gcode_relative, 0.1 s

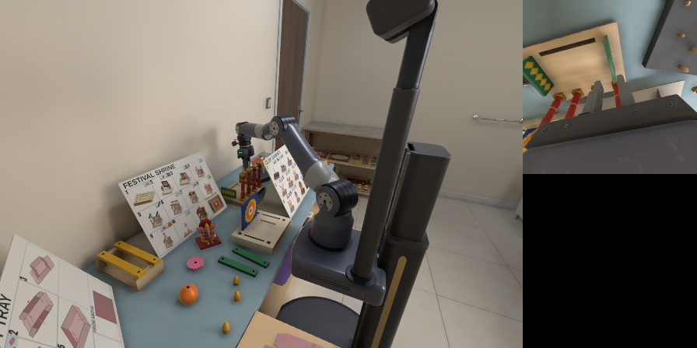R 587 -332 125, -12 0 -99, 3 -100 -1, 27. Base. Camera -4 801 632, 37 -84 -39, -91 -42 3

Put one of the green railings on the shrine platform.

G91 G1 X-0.2 Y-0.9 Z-9.9 A0.0 B-0.1 C-0.7 S26.6
